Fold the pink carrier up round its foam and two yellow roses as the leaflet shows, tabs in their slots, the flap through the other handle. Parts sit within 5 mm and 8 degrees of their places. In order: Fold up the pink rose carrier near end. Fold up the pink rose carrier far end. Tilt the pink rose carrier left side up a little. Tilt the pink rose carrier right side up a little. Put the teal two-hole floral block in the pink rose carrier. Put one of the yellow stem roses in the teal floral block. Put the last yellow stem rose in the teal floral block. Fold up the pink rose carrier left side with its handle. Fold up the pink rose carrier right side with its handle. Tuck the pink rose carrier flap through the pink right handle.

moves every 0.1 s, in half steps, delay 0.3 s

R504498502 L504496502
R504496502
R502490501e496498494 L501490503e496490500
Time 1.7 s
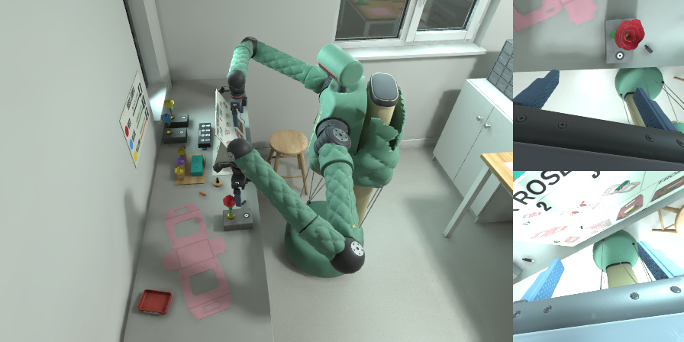C544 R476747603500600500519500598110e492708727 L485744474500600500519500598110e575744406

R501482503e496488494 L501482503e496482500
R503474503e495482496 L504474502e496474500
R504468502e496476494 L504466502e496468500
R504464502e496472494 L503462503e493466501
R502456501e494466493 L503454503e491462501
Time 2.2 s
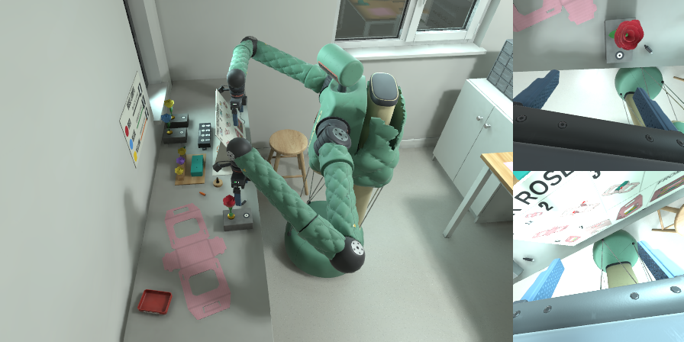C544 R476745603500600500519500598110e492707727 L484742474500600500519500598110e575743406

R502450501e494460493 L502448501e493454501
R504450502e496460494 L504448502e494452500
R503452503e496462494 L504452502e494456500
R503456503e496464494 L504456502e494458500
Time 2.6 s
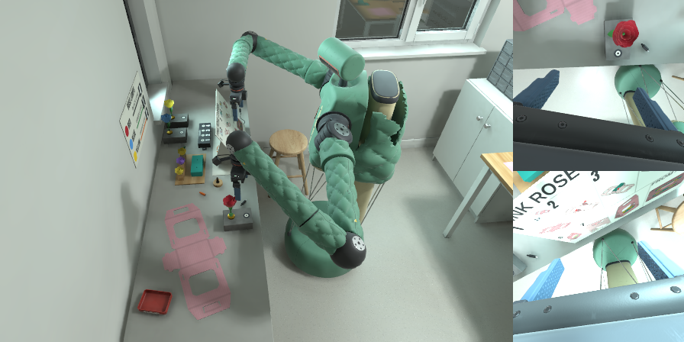C544 R476737603500600500519500598110e492699727 L485734474500600500519500598110e574735406

R504460502e496468494 L502460501e496460500
R504466502e494474493 L501466503e496464500
R502464501e494470493 L503462503e496462500
R502462501e496466494 L504460502e496460500
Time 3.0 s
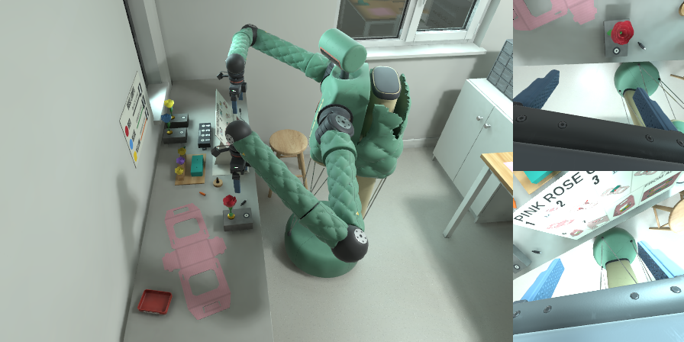C544 R476727603500600500519500598110e492690727 L485724474500600500519500598110e574726406

R504464502e496470494 L504464502e496464500
R503464503e496472494 L504462502e494466500
R503464503e494474493 L503462503e493466501
R504462502e494470493 L503462503e496460500
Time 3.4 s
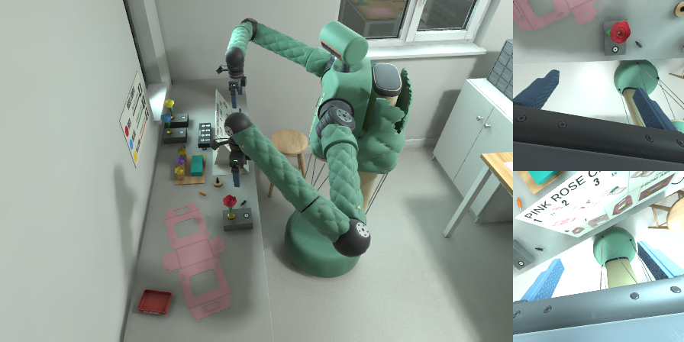C544 R476719603500600500519500598110e492682727 L484717474500600500519500598110e574718406

R504462502e494468493 L504460502e496460500
R504460502e494466493 L504458502e496460500
R504454502e494462493 L502454501e494454500
R504456502e496462494 L503456503e496454500
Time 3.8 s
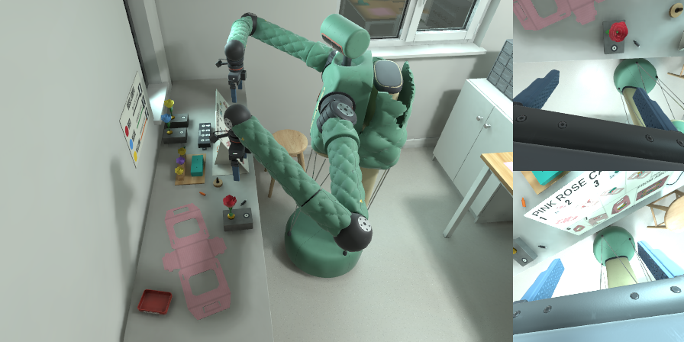C544 R476712603500600500519500598110e492675727 L484709474500600500519500598110e574711406

R503458503e496466494 L503458503e494458500
R501460503e494468493 L503458503e494460500
R502456501e494464493 L504454502e494456500
R504456502e494464493 L504456502e496456500
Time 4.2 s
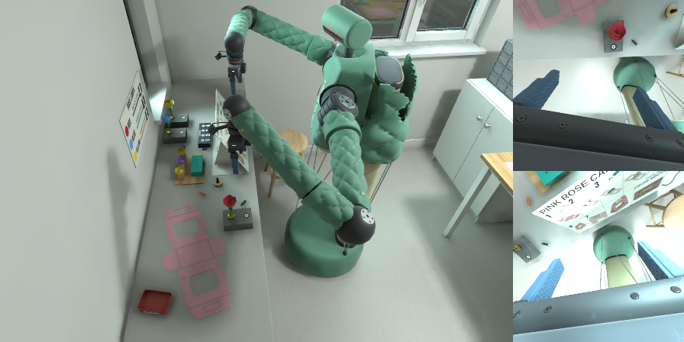C544 R477703603500600500519500598110e492665727 L484700474500600500519500598110e574702406

R504456502e494464493 L504456502e494456500
R504456502e494462493 L504454502e494454500
R503458503e496464494 L503456503e494456500
R503460503e496468494 L503460503e494460500
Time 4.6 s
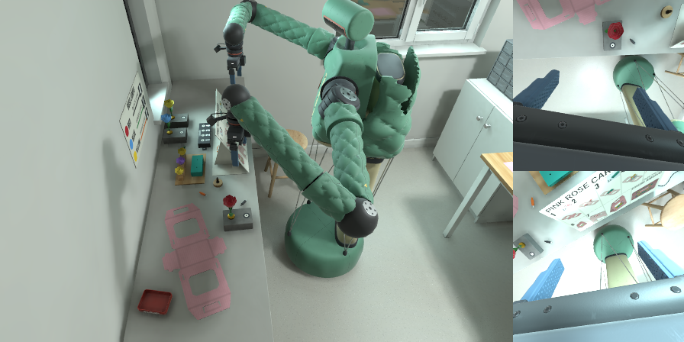C544 R476694603500600500519500598110e492657727 L485692474500600500519500598110e574693406

R504460502e494470493 L503460503e493462501
R504460502e494468493 L504458502e494460500
R504462502e494468493 L504460502e496460500
R504460502e494466493 L504460502e494458500
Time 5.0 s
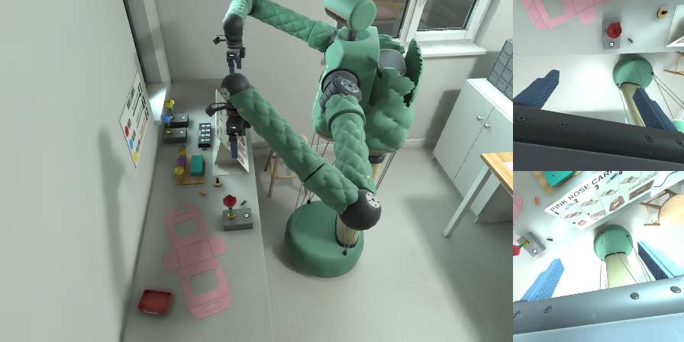C544 R476685603500600500519500598110e492648727 L485683474500600500519500598110e574684406

R504458502e494466493 L503458503e494456500
R503460503e494468493 L503460503e494458500
R503456503e494464493 L504454502e493456501
R504456502e494462493 L504454502e494454500
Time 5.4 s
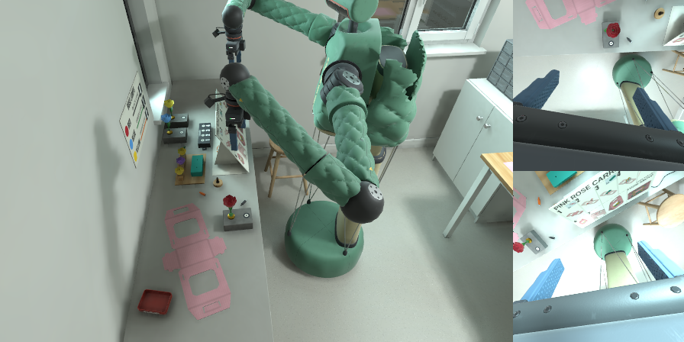C544 R476677603500600500519500598110e492639727 L484674474500600500519500598110e574676406

R504454502e495462491 L503454503e494454500
R504460502e494468493 L503460503e494460500
R503466503e494472493 L504466502e496460500
R503472503e494474493 L504470502e500462500
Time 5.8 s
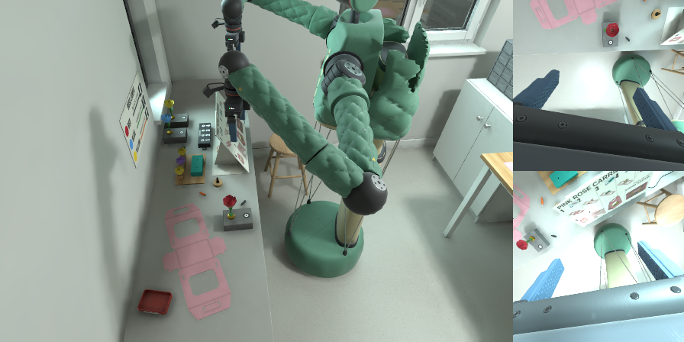C544 R476668603500600500519500598110e492630727 L484665474500600500519500598110e574667406

R504478502e494482493 L503478503e497472501
R504486502e494490493 L503484503e494482500
Re494500493
hold
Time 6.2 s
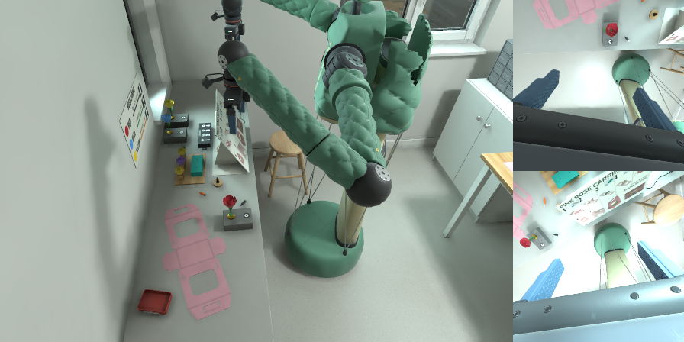C544 R476661603500600500519500598110e492623727 L484659474500600500519500598110e575659406

hold
hold
B500501502
B501505506
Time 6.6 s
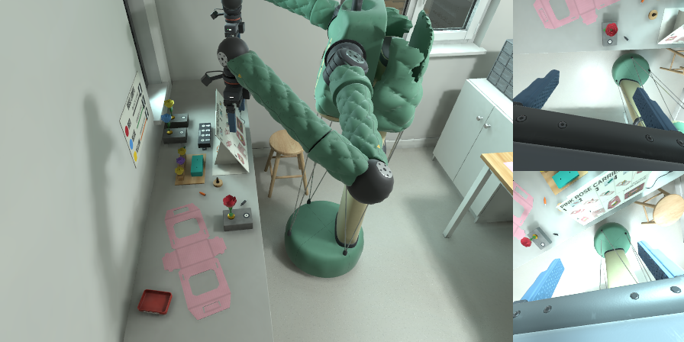C544 R476660603500600500519500598110e492621727 L484657474500600500519500598110e575657406

B503510511
R502496496 B504515517
B505520524
B506526530
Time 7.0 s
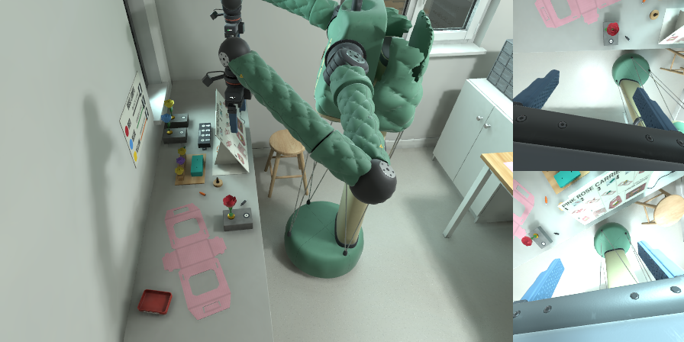C544 R476660600500600500517500598110e491621725 L486657472500600500517500598110e577657405

B507530534
B508534538
B508537542
B508539546
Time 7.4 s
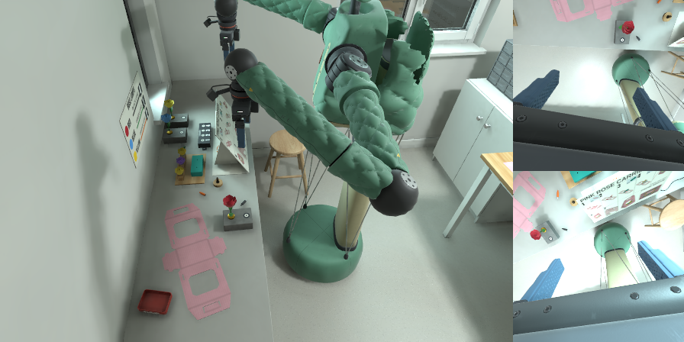C544 R472660580500600500510500600110e478621707 L492657452500600500510500600110e587657395

B509542550
B510545552
L503496502 B510546553
B510546554
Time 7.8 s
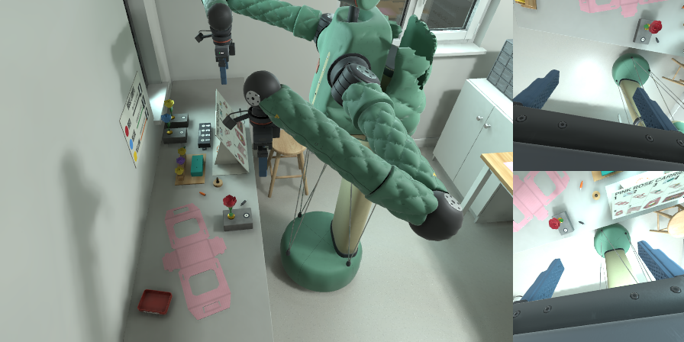C544 R469660546500600500496500600110e459621675 L506657422500600500496500600110e607657378

L503496503 B510547554
B510547553
B510545551
B509542549
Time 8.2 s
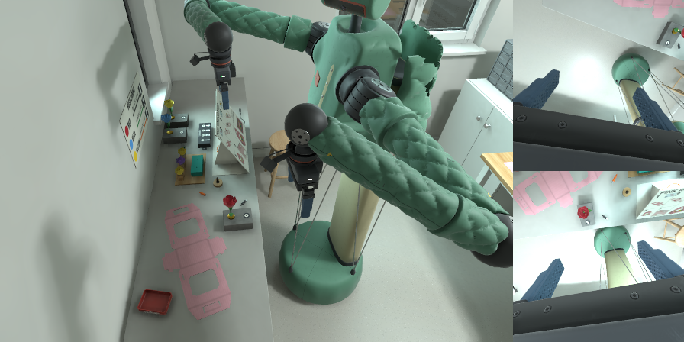C544 R472660503500600500480500598110e441621630 L528657387500600500480500598110e635657361

B509540547
B509538545
B508535540
B507532537
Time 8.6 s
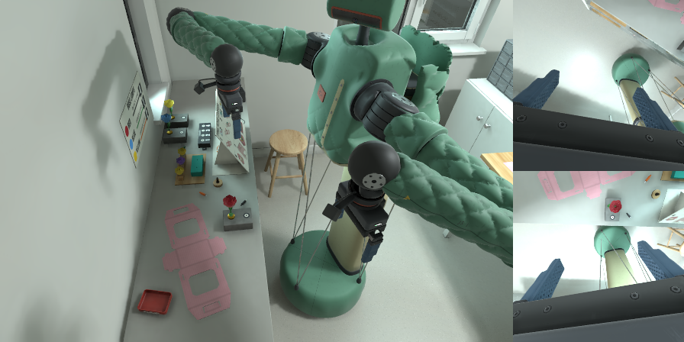C544 R481660464500600500465500594110e431621585 L555657358500600500465500594110e664657348

B506527532
B505522526
B504518520
B503513514
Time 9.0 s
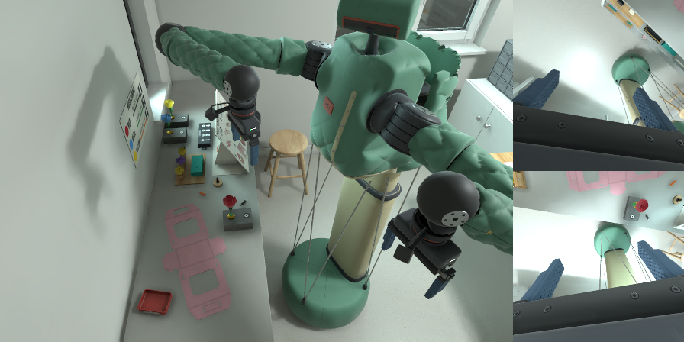C544 R492660435500600500454500589110e428621547 L578657339500600500454500589110e689657342

B502507509
hold
hold
hold
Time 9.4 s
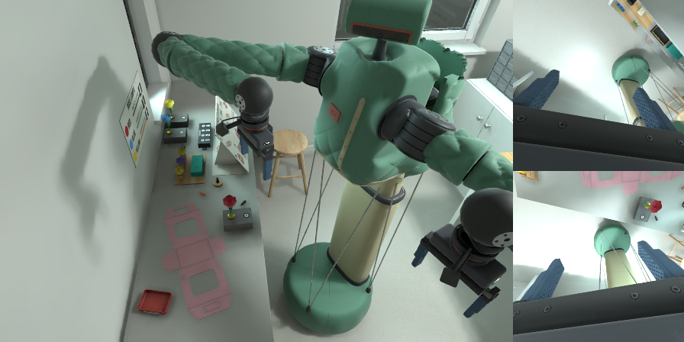C544 R499659422500600500449500586110e428621528 L590657331500600500449500586110e702657340

hold
hold
hold
hold
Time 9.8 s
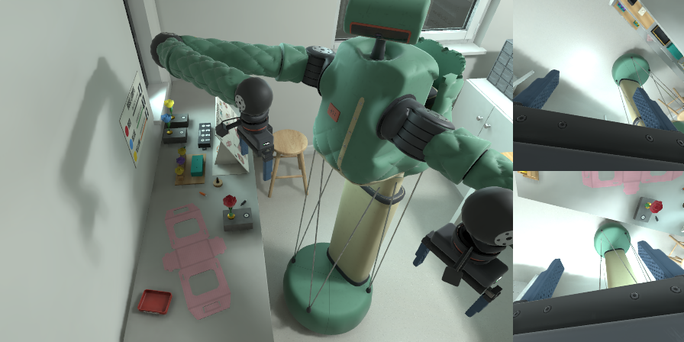C544 R499660423500600500449500586110e428621526 L590657331500600500449500586110e703657340

hold
hold
L501496506 E496501
E478506
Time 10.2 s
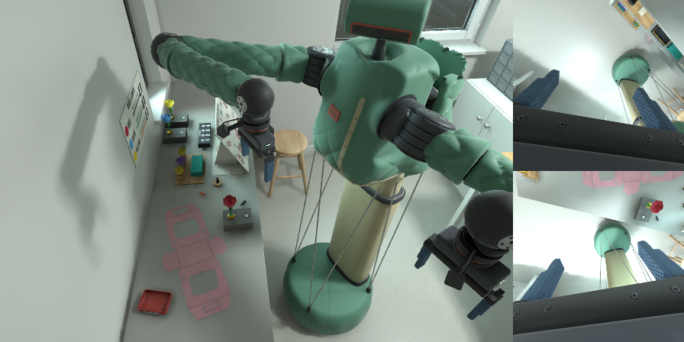C544 R499660422500600500449500586110e429621525 L591657330500600500449500586110e704657340

E449514
E415524
E386532
E369537
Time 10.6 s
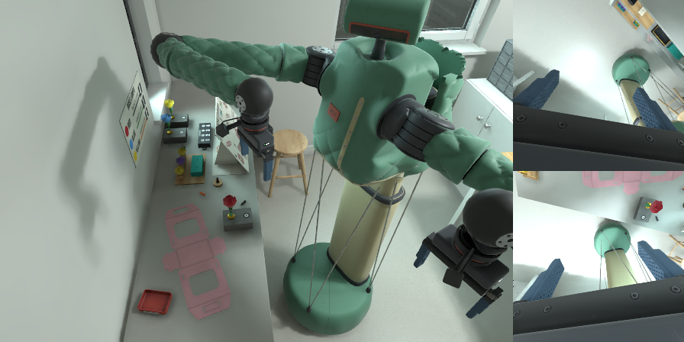C544 R499660422500600500449500586110e429621526 L591657331500600500449500586110e704657340

E365538
E377534
E403527
L500496504 E438517
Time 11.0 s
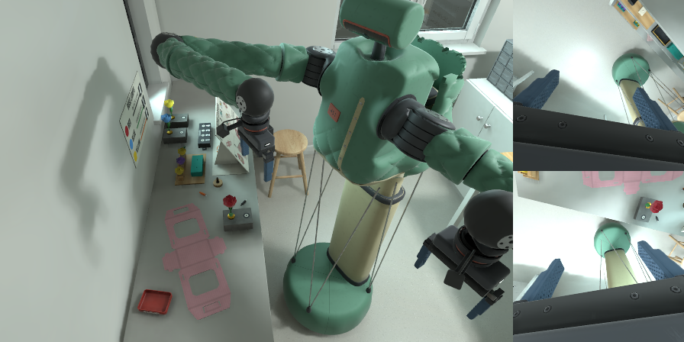C544 R499660422500600500449500586110e429621526 L591657330500600500449500586110e704657340

hold
hold
R502498502
hold
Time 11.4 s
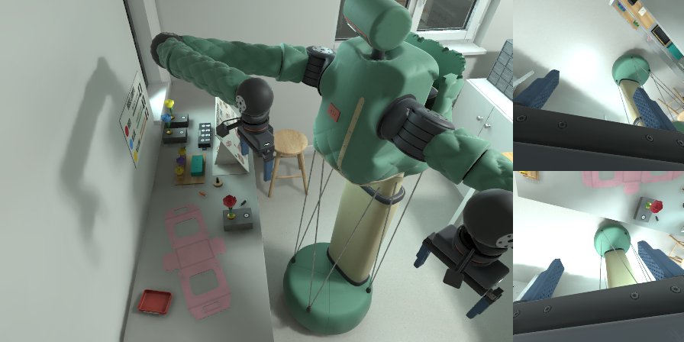C544 R499660422500600500449500586110e429621526 L591657331500600500449500586110e704657340

hold
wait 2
R503498505
R507500505501502496500
R511502506499502492500e498508498
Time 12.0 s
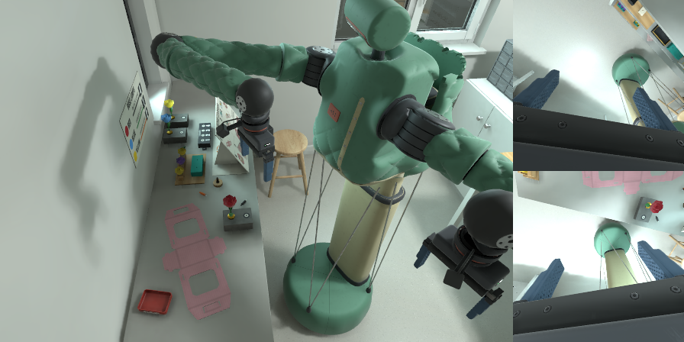C544 R499660422500600500449500586110e429621525 L591657331500600500449500586110e704657340

R515504506498504488500e498508502
R523506508499508482500e495514505
R529506509500510476500e495518505
R535506512500512472500e495522507
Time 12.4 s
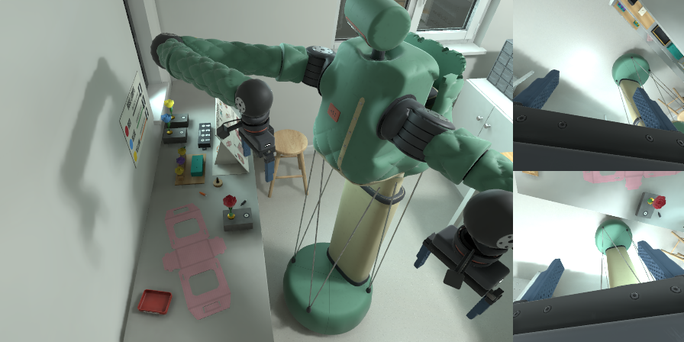C544 R501660422504600500450502587110e428622526 L591657331500600500449500586110e704657340

R541504511501514468500e494520509
R545502509502518462500e494524513
R549498510503520458500e494526515
R551492508503524454500e490532523
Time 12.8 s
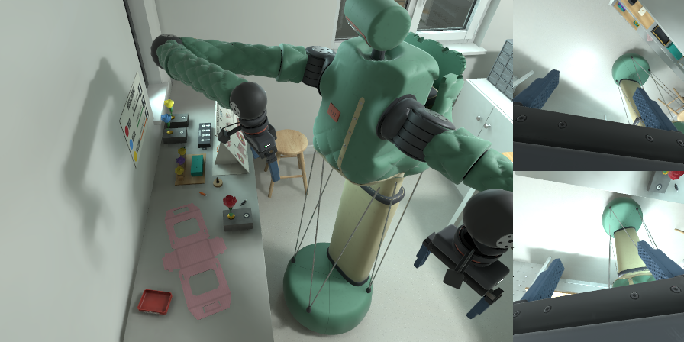C544 R507662423523597499459511591110e427624529 L591657331500600500449500586110e704657340

R548484506506528450500e493534521
R546476501508532447500e492536525
R543468497511536441500e491538531
R534460491514540439500e493536531
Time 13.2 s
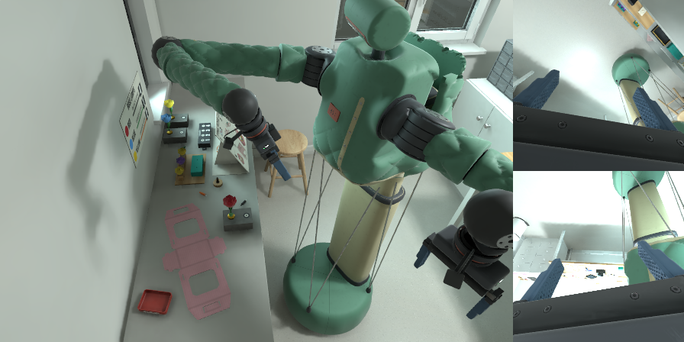C544 R518662424552585495480519596110e426628535 L591657331500600500449500586110e704657340

R523454485518544436500e492540537
R509452481520546436500e494540538
R492450472525548433500e494546540
R475452466527552431500e496548540
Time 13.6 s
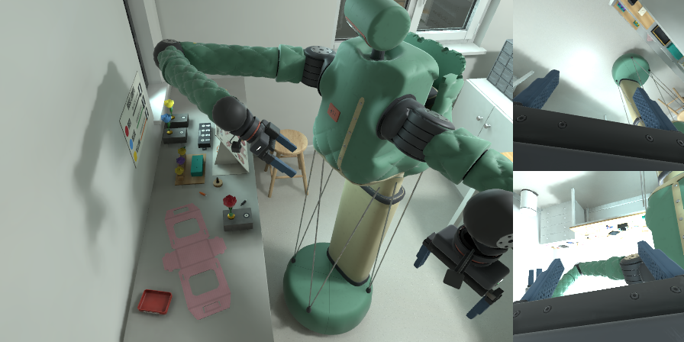C544 R526655422580557482515511598110e424634543 L591657331500600500449500586110e704657340

R456460461531554432500e498544540
R438470460535554431500e499540542
R421486459540556429500e501542543 Le491504493
R405504463542556430500e501542543
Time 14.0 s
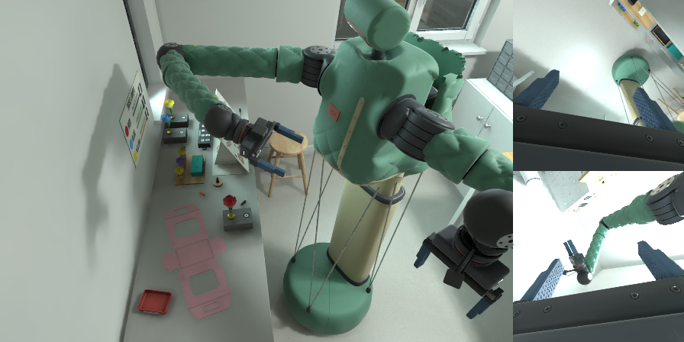C544 R523645415588520457547476585110e423642553 L591657331500600500449500586110e704657340

R392522467545556430500e503542547
R386544476547556431500e505542543
R384566488549556433500
R387586500551556435500
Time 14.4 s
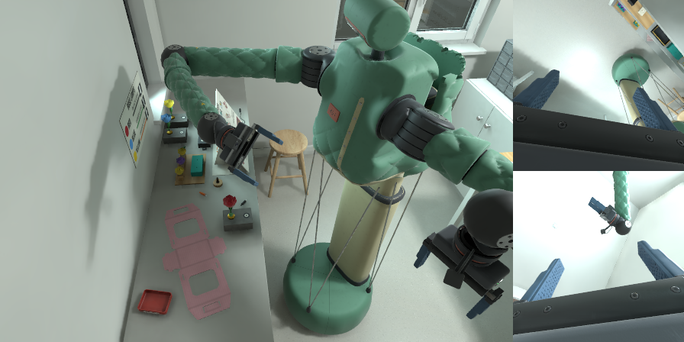C544 R504644406567496426550428548110e424649564 L591657331500600500449500586110e703658340

R394602516550554437500e510532540
R404614529552550441500e510534538
R414626545554550442500
R428634559555548444500
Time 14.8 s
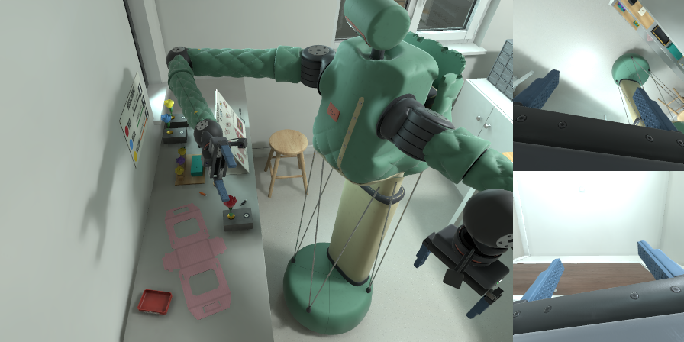C544 R479660403530504405515401501110e425656575 L591657331500600500449500586110e704657340

R444628572553544450500e510512536
R461630583552540452500e513520534
R478620590552536456500e511518530
R487610593549534459500
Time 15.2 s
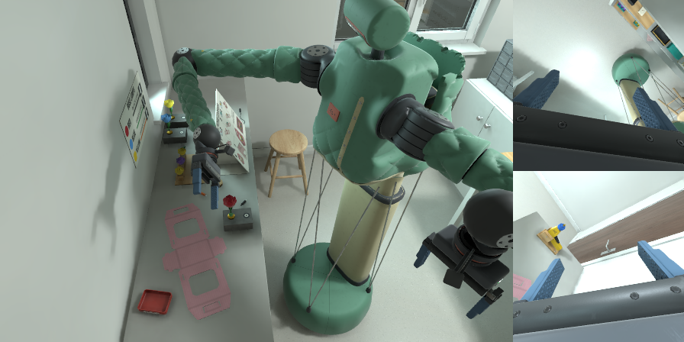C544 R461688413503536407466412465110e428661586 L591657331500600500449500586110e704657340

R499600593546532463500
R508586592546528467500e507508519
R516576592543524470500e507510517
R519564586539520474500e507510517
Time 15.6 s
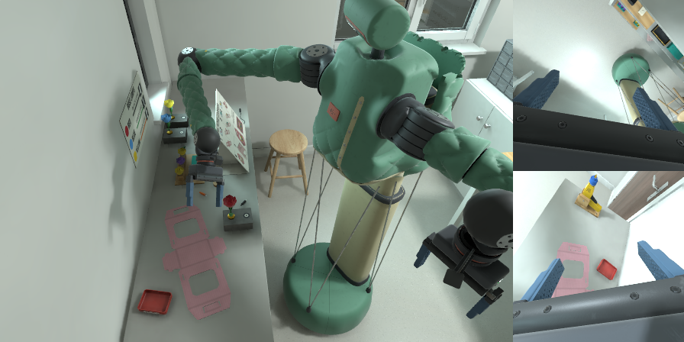C544 R457714433497567426430446453110e431665595 L591657331500600500449500586110e704657340

R522550578534518475500e506506515
R522540568529514480500e504506511
R519532562525512484500e505506507
R516522551521508485500e503504505
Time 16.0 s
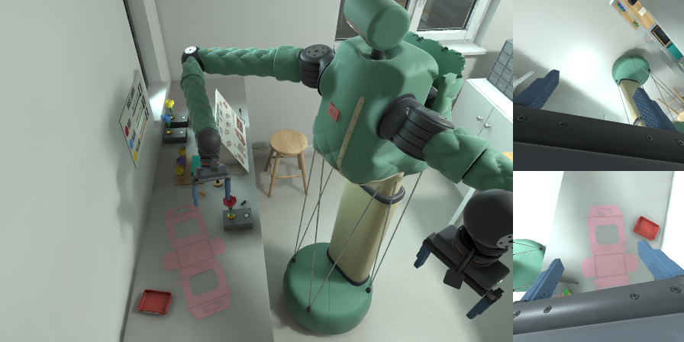C544 R460730451504586450413478456110e434667602 L591657331500600500449500586110e704657340

R514516539516506488500e502508500
R510510526511504494500
R506504515507502497500
hold
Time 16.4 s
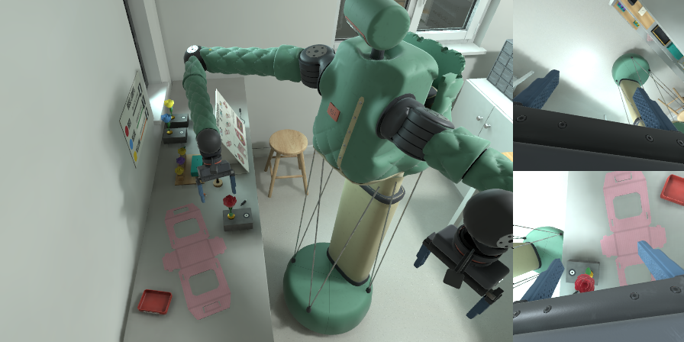C544 R464737463511593465408497461110e436668606 L591657331500600500449500586110e704658340

hold
hold
hold
hold
R501496504
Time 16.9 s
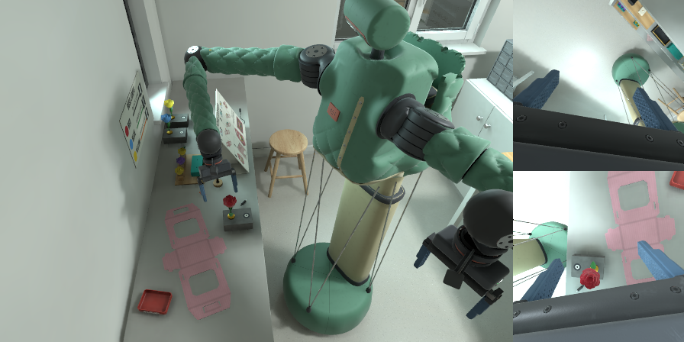C544 R465738466513594469407500462110e436669606 L591657331500600500449500586110e704657340

hold
R501496504
hold
R501498504
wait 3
L499498504
L499500504
L499500504
L499500506
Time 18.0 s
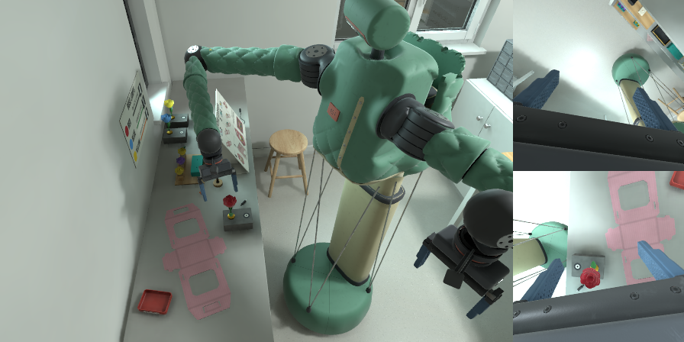C544 R465738466513594469407500462110e436668607 L591657331500600500449500586110e704657340

L499502506
L499502504502498500500
L499502504
L497504506e493504493
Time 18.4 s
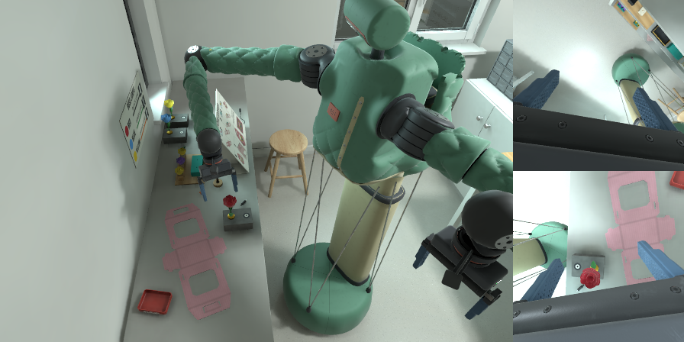C544 R465738466513594469407500462110e436668607 L590658331500600500449500586110e704657340

L497506506500500502500e487510492
L497504506
L497504506502500502500
L495506507
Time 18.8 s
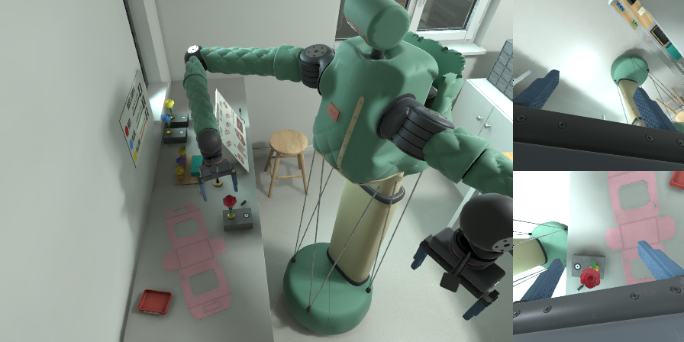C544 R465738466513594469407500462110e436668607 L590659331500600501448499586110e703658340

L495508507502498500500e491504493
L495508507e485512490
L495508507
L493510507502500502500
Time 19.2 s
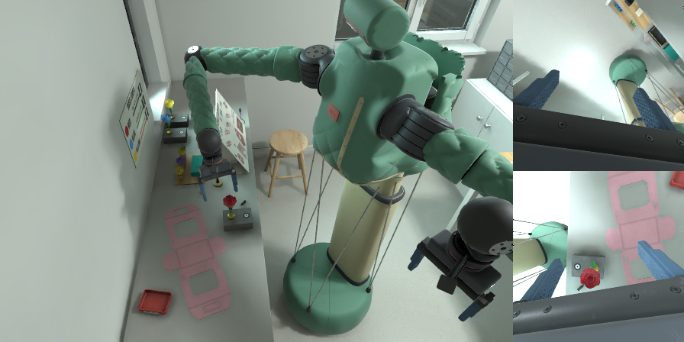C544 R465738466513594469407500462110e436669607 L589661331499600502448497586110e703660340

L493510507e493504495
L493512509502500502500e487510492
L493510509e489506492
L491512509502498500500e487508490
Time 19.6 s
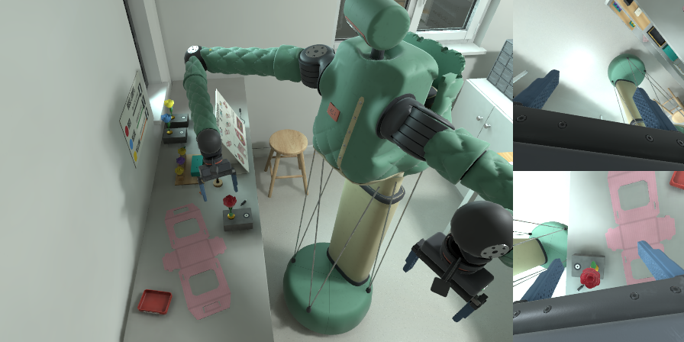C544 R465738466513594469407500462110e436668607 L587664332498600503447496585110e702662339

L489510508502498502500e487504492
L489514508502500502500e489506492
L491512509502500502500e487506492
L490514511e483510489
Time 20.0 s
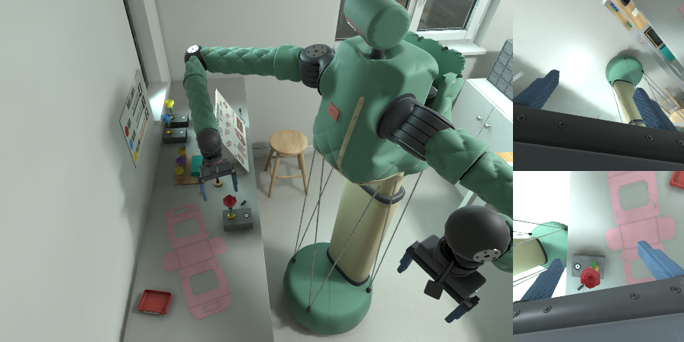C544 R465737466513594469407500462110e436668607 L585667333497600505447495585110e701665339

L488512512502500502500e487504492
L486514512504500503500e485504492
L486512512e483504489
L486514514502500502500e483506489
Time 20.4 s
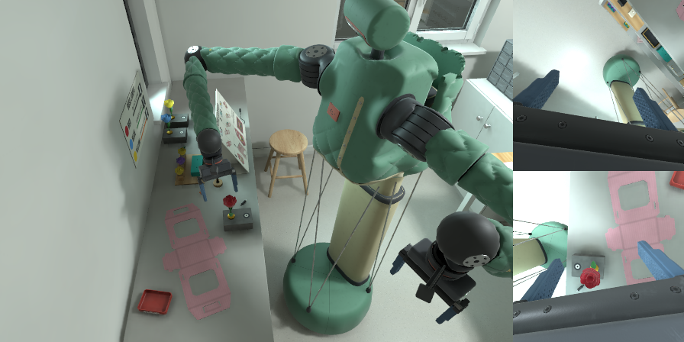C544 R465738466513594469407500462110e436669607 L582671334496600506447493584110e699669338

L484514514502500502500e483504489
L484514514504500503500e483504489
L483514516e482504489
L481514515502500502500e480504489
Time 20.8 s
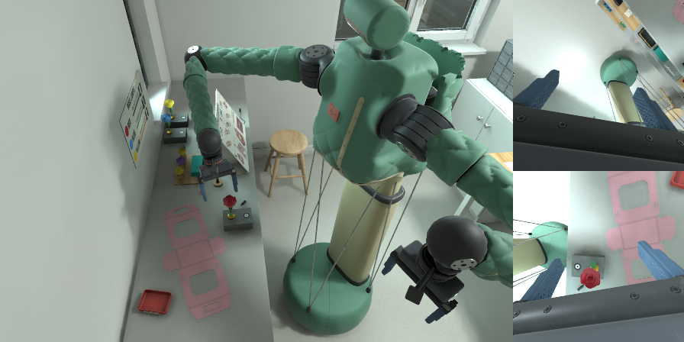C544 R465738466513594469407500462110e436669607 L579674336494600508447490584110e697672337

L481514515502502502500e482502489
L481516517e482502487
L481514517504500503500e480502489
L481512517e480502489
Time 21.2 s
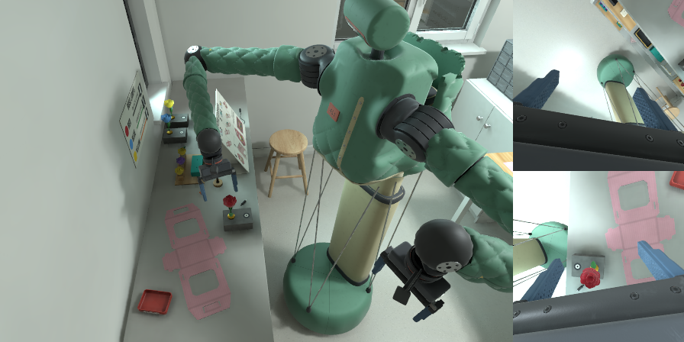C544 R465737466513594469407500462110e436668607 L575678339493599510447488584110e694675336

L481514519502502502500e480500489
L478514521502502502500e478498486
L478512521502502502500e476496486
L478512521502502502500e474498486
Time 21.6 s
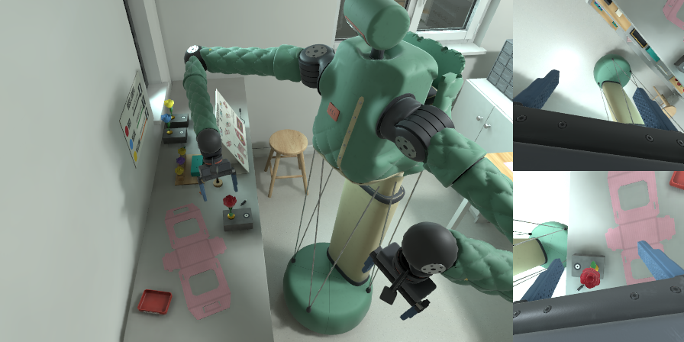C544 R465737466513594469407500462110e436668607 L570682342492599512448486584110e691678334

L478512521e476498486
L478512521502502502500e476494486
L478512523e480488485
L478512523502502502500e474490486
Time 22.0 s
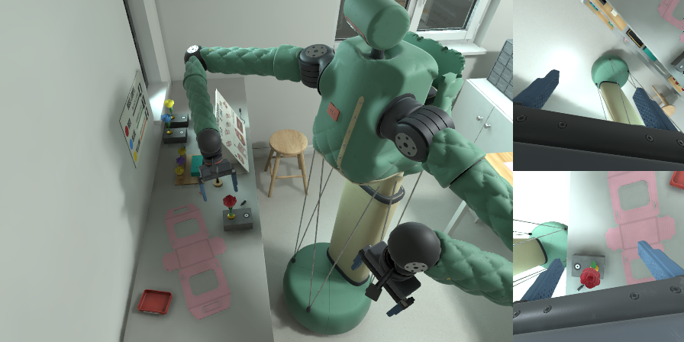C544 R465738466513594469407500462110e436668607 L565686345491599513449484585110e686680332

L478510523502502500500e474492484
L478510523502504500500e474490484
L478510525e472492483
L480508525500502502500e474494486
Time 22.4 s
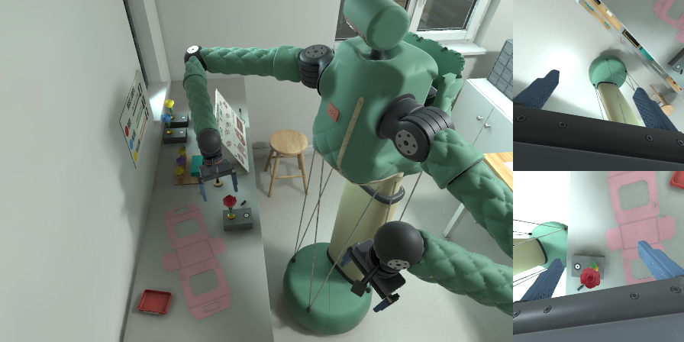C544 R465738466513594469407500462110e436668607 L560689350490598515451483585110e682682330

L480510525502502502500e476494486
L482508525502504502500
L482508523
L482508523500502500500e466504486
